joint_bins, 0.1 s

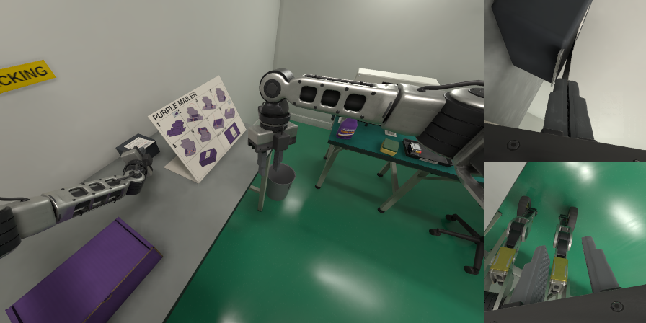R joints 87 22 -90 84 98 -95 36, 444 -72 213, -21 0 -98, 42 -90 -9, 36. L joints 50 43 -83 62 -37 -43 -134, 651 406 94, 93 32 -19, 12 23 97, 0. Torso joints 486. Base. Head 0 45. Camera 122 1 562, 71 0 -71, 0 -100 0

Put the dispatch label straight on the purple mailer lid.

128 128 128 128 128 128 128 82 131 134 129 141 136 124 118 0 128 128 128 128 128 128
